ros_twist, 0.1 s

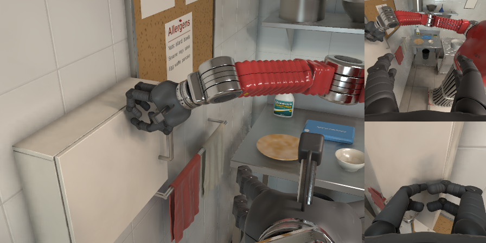R 775 -33 1472, 85 -2 -52, 52 7 85, 0, tips -1 -2 147, 18 11 108, -18 11 108, -18 -11 108. L 368 254 1578, 6 -93 -35, -100 -6 1, 126, tips 18 74 147, 18 -74 147, -18 -74 147, -18 74 147. Camera 342 622 1853, 39 -81 -45, -91 -42 -2

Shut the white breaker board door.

right_twist: {linear: {x: -0.100, y: 0.012, z: 0.010}, angular: {x: 0.00, y: 0.00, z: 0.00}}
right_gripper: {position: 0.000}
right_thumb: {thumb_x: 0.005, thumb_y: 0.018, thumb_z: -0.004}
right_index: {index_x: 0.000, index_y: 0.000, index_z: 0.000}
right_middle: {middle_x: 0.000, middle_y: 0.000, middle_z: 0.000}
right_ring: {ring_x: 0.000, ring_y: 0.000, ring_z: 0.000}
left_twist: {linear: {x: 0.003, y: 0.000, z: -0.001}, angular: {x: 0.00, y: 0.00, z: 0.00}}
left_gripper: {position: 0.126}
left_thumb: {thumb_x: 0.000, thumb_y: 0.000, thumb_z: 0.000}
left_index: {index_x: 0.000, index_y: 0.000, index_z: 0.000}
left_middle: {middle_x: 0.000, middle_y: 0.000, middle_z: 0.000}
left_ring: {ring_x: 0.000, ring_y: 0.000, ring_z: 0.000}
